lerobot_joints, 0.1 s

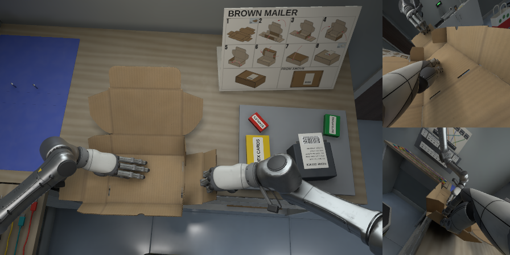R joints 64 65 -106 97 -11 33 60, 514 -172 965, -1 29 -96, -5 96 29, 0, tips 17 42 134, 25 55 135, 7 55 134, -11 55 131. L joints 28 37 -41 92 80 -63 -58, 560 154 839, 1 -8 -100, 0 100 -8, 38, tips 31 -106 99, 29 -154 104, 5 -166 110, -19 -156 105. Torso joints 873. Base. Camera 378 -117 1882, 33 2 -94, 6 -100 0
{"right_j1.pos": 63.6, "right_j2.pos": 64.7, "right_j3.pos": -105.6, "right_j4.pos": 96.6, "right_j5.pos": -10.9, "right_j6.pos": 32.6, "right_j7.pos": 60.0, "right_grip.pos": 0, "right_thumb_x.pos": 17.1, "right_thumb_y.pos": 41.7, "right_thumb_z.pos": 133.7, "right_index_x.pos": 24.7, "right_index_y.pos": 54.7, "right_index_z.pos": 135.3, "right_middle_x.pos": 7.1, "right_middle_y.pos": 55.2, "right_middle_z.pos": 133.6, "right_ring_x.pos": -11.1, "right_ring_y.pos": 54.5, "right_ring_z.pos": 131.4, "left_j1.pos": 28.1, "left_j2.pos": 37.3, "left_j3.pos": -41.4, "left_j4.pos": 91.9, "left_j5.pos": 80.3, "left_j6.pos": -62.8, "left_j7.pos": -57.9, "left_grip.pos": 36, "left_thumb_x.pos": 31.0, "left_thumb_y.pos": -106.5, "left_thumb_z.pos": 98.8, "left_index_x.pos": 29.4, "left_index_y.pos": -154.4, "left_index_z.pos": 104.5, "left_middle_x.pos": 4.9, "left_middle_y.pos": -166.3, "left_middle_z.pos": 109.7, "left_ring_x.pos": -18.8, "left_ring_y.pos": -156.4, "left_ring_z.pos": 105.3, "t1.pos": 873.3, "forward.pos": 0.0, "left.pos": 0.0, "turn_left.pos": 0.0}

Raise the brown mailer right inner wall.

{"right_j1.pos": 69.7, "right_j2.pos": 63.4, "right_j3.pos": -111.3, "right_j4.pos": 98.3, "right_j5.pos": -14.9, "right_j6.pos": 28.0, "right_j7.pos": 66.3, "right_grip.pos": 0, "right_thumb_x.pos": 22.1, "right_thumb_y.pos": 81.7, "right_thumb_z.pos": 110.7, "right_index_x.pos": 18.7, "right_index_y.pos": 30.3, "right_index_z.pos": 121.4, "right_middle_x.pos": 5.7, "right_middle_y.pos": 45.3, "right_middle_z.pos": 127.9, "right_ring_x.pos": -11.1, "right_ring_y.pos": 48.5, "right_ring_z.pos": 128.5, "left_j1.pos": 28.8, "left_j2.pos": 37.1, "left_j3.pos": -43.1, "left_j4.pos": 91.5, "left_j5.pos": 77.9, "left_j6.pos": -63.7, "left_j7.pos": -56.5, "left_grip.pos": 22, "left_thumb_x.pos": 30.0, "left_thumb_y.pos": -102.5, "left_thumb_z.pos": 102.8, "left_index_x.pos": 29.3, "left_index_y.pos": -154.4, "left_index_z.pos": 104.5, "left_middle_x.pos": 8.9, "left_middle_y.pos": -149.6, "left_middle_z.pos": 125.6, "left_ring_x.pos": -18.9, "left_ring_y.pos": -156.3, "left_ring_z.pos": 105.4, "t1.pos": 872.6, "forward.pos": 0.0, "left.pos": 0.0, "turn_left.pos": 0.0}
